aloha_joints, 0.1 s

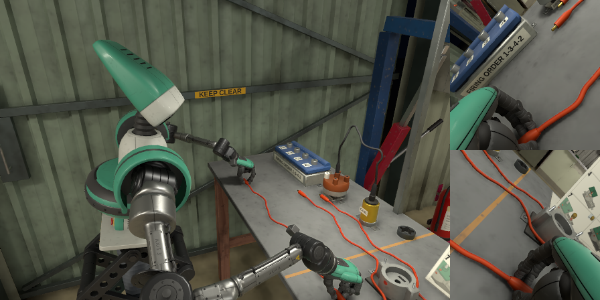R joints -16 69 21 112 55 -53 17, 483 -448 16, 6 -6 -100, 100 -1 6, 10, tips 14 31 125, 24 57 126, 6 56 125, -10 40 62, -21 39 56. L joints 55 64 -62 128 30 -74 61, 488 206 16, 8 10 -99, -100 2 -8, 10, tips 14 -30 124, 24 -55 125, 6 -55 125, -10 -40 63, -21 -39 57. Torso joints 208. Base. Camera 31 -903 673, 28 88 -39, 95 -31 -3
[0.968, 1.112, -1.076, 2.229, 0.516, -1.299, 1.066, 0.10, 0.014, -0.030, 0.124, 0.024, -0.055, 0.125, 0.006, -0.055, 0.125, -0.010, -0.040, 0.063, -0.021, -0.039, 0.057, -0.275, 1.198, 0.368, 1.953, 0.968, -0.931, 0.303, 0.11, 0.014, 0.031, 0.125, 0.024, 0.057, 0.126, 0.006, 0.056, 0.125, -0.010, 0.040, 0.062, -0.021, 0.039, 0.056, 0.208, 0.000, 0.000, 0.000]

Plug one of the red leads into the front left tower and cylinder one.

[0.941, 1.186, -1.026, 2.237, 0.614, -1.167, 1.093, 0.00, 0.017, -0.056, 0.115, 0.022, -0.045, 0.121, 0.005, -0.044, 0.120, -0.010, -0.040, 0.061, -0.020, -0.040, 0.055, -0.270, 1.170, 0.418, 1.900, 1.137, -0.931, 0.211, 0.00, 0.018, 0.057, 0.115, 0.021, 0.045, 0.121, 0.005, 0.045, 0.120, -0.010, 0.040, 0.060, -0.020, 0.040, 0.054, 0.207, 0.000, 0.000, 0.000]
